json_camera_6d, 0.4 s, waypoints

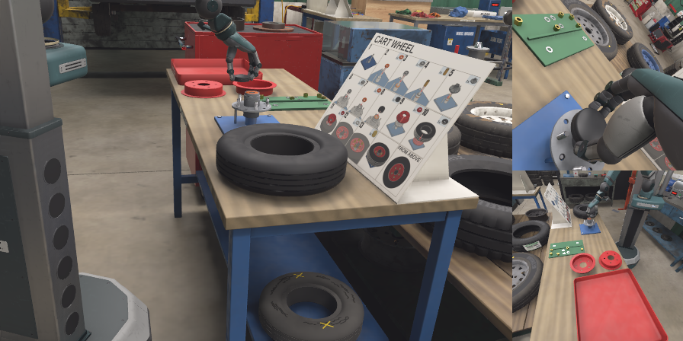R -44 -293 1473, -4 93 37, 91 -13 40, 44, tips 15 17 125, 24 75 125, 6 76 125. Base. Camera 1261, 5 -92 -39
{"arm": {"position": [-0.044, -0.293, 1.473], "rotation": [-0.422, -0.349, 0.837, 0.906, -0.126, 0.404], "gripper": 0.044, "thumb": [0.015, 0.017, 0.125], "index": [0.024, 0.075, 0.125], "middle": [0.006, 0.076, 0.125]}, "base": [0.000, 0.000, 0.000]}

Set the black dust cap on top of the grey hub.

{"arm": {"position": [-0.011, -0.274, 1.455], "rotation": [-0.378, -0.354, 0.856, 0.925, -0.108, 0.364], "gripper": 0.029, "thumb": [0.016, 0.029, 0.123], "index": [0.023, 0.069, 0.124], "middle": [0.006, 0.070, 0.124]}, "base": [0.000, 0.000, 0.000]}
